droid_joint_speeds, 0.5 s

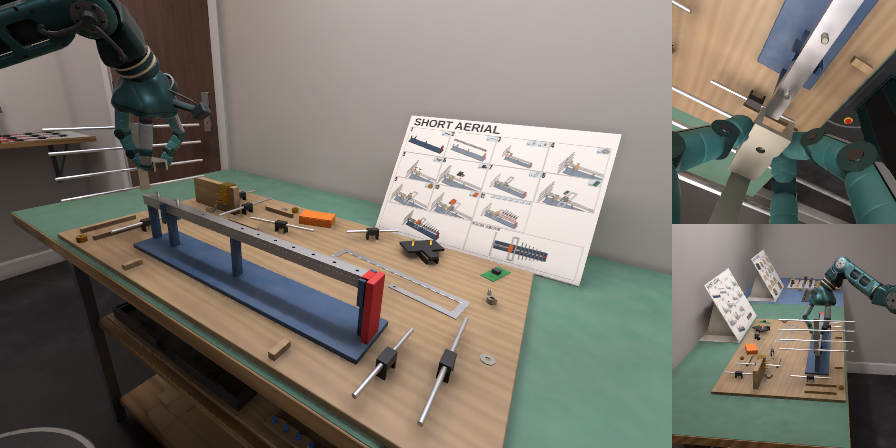R joints 44 13 98 37 -88 149, 415 -188 179, 0 29 -96, -100 1 0, 14, tips 0 -33 152, 5 3 150, -5 3 151. Torso joints 830. Base. Camera 110 -785 315, 78 49 -38, 55 -83 5

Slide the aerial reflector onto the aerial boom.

[0.05, -0.03, -0.27, 0.05, 0.21, -0.22, 0.84, 0.000, 0.000, 0.000, 0.000, 0.000, 0.000, 0.000, 0.000, 0.000, 0.000, 0.000, 0.000, 0.000]
